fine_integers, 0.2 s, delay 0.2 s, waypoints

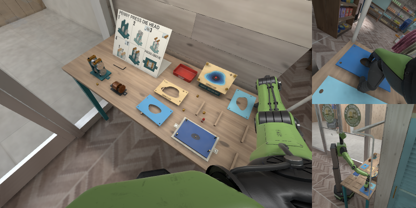R 400 -663 8, 10 -4 -99, -71 -71 -4, 22, tips 16 20 107, 17 71 108, 6 45 63, -10 43 56. Base. Head -8 58. Camera 119 -10 676, 53 -7 -85, -14 -99 0
39981,-66320,790,28927,-12037,1672,2232,1646,2035,10718,1674,7054,10800,638,4482,6294,-1000,4304,5630,0,0,0,-1411,10106

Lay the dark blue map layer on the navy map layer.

41112,-65470,5790,29105,-11981,1757,714,1655,2725,10481,1800,6189,10490,636,4480,6267,-995,4235,5679,1,0,4,-1369,10075
